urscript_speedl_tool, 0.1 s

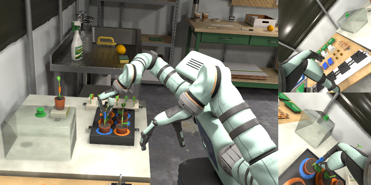R -101 595 1137, -2 100 -6, -100 -2 4, 0, tips 13 32 104, 15 43 106, 5 37 55. L 90 426 669, 0 100 0, 99 0 13, 81, tips 13 10 103, 18 -89 104, 3 -90 105. Base. Camera 704, 3 40 92, 100 -7 0

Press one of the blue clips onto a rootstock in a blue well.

speedl(in_tool([0.000, -0.008, 0.015, 0.00, 0.00, 0.00]), a=5) # right
rq_move(255) # right
set_thumb([0.000, 0.023, -0.014]) # right
set_index([0.011, -0.036, -0.025]) # right
set_middle([0.000, 0.000, 0.000]) # right
speedl(in_tool([-0.001, 0.003, -0.001, 0.00, 0.00, 0.00]), a=5) # left
rq_move(0) # left
set_thumb([0.000, 0.000, 0.000]) # left
set_index([0.000, 0.000, 0.000]) # left
set_middle([0.000, 0.000, 0.000]) # left
set_base([0.000, 0.000, 0.00])
